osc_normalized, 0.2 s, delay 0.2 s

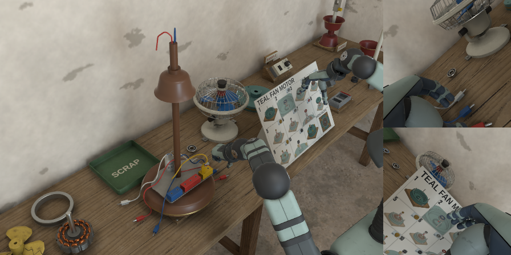R 500 -242 313, 0 0 -100, 100 0 0, 81, tips 13 -10 103, 18 89 104, 3 90 105, -11 90 102. L 608 58 91, 12 -18 -98, -99 -12 -10, 34, tips 12 -16 105, 19 -63 105, 6 -62 105, -9 -34 55. Camera -163 769 1060, 63 -47 -61, -60 -80 0

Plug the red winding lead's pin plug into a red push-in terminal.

[0.000, 0.000, 0.000, 0.000, 0.000, 0.000, -1.00, 0.000, 0.000, 0.000, 0.000, 0.000, 0.000, 0.000, 0.000, 0.000, 0.000, 0.000, 0.000, 0.008, -0.003, -0.126, 0.069, 0.039, -0.152, 0.15, 0.000, 0.000, 0.000, 0.000, 0.000, 0.000, 0.000, 0.000, 0.000, 0.000, 0.000, 0.000]
